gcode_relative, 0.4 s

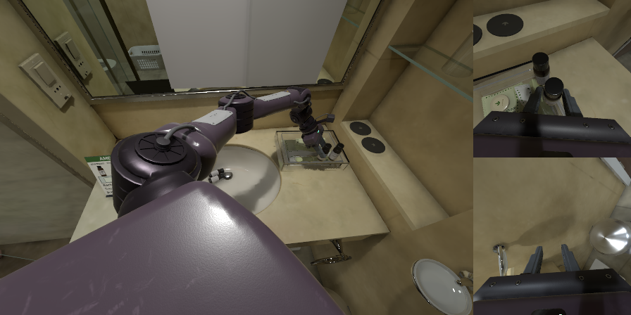R 297 -256 887, 77 -28 -58, -61 -4 -79, 36. L 676 269 906, 33 -61 -72, -88 -48 0, 40. Base. Head 57 52. Camera 95 64 1495, 33 51 -79, 84 -55 0

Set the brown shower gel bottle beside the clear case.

T1 G91 G1 X0.1 Y-0.5 Z-0.2
T2 G91 G1 X-24.5 Y33.9 Z15.9 A1.0 B0.7 C1.4 S39.5
